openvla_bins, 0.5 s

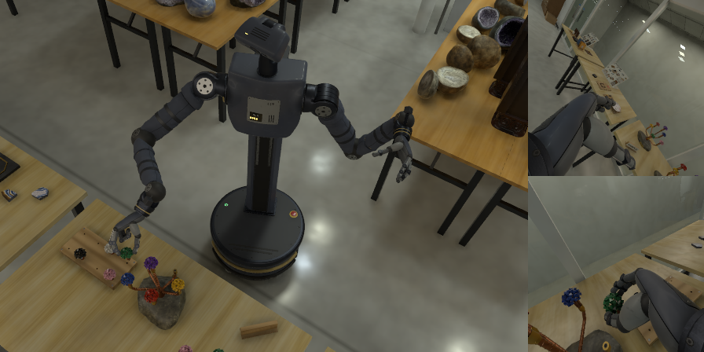R -468 255 1573, 5 100 1, -98 5 -18, 36, tips 15 21 124, 23 71 125, 6 72 126, -11 43 56, -22 42 51. L 432 -38 1614, -79 55 -26, -61 -66 44, 96, tips 15 12 123, 21 -106 124, 4 -106 125, -13 -107 122, -28 -104 102. Base. Camera 1618, 5 -62 -78

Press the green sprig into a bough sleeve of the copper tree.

211 146 123 129 118 119 56 128 128 128 128 128 128 128 128 128 128 128 128 128 128 128 128 128 128 128 128 128 255 128 128 128 128 128 128 128 128 128 128 128 128 128 128 128 128 128 128
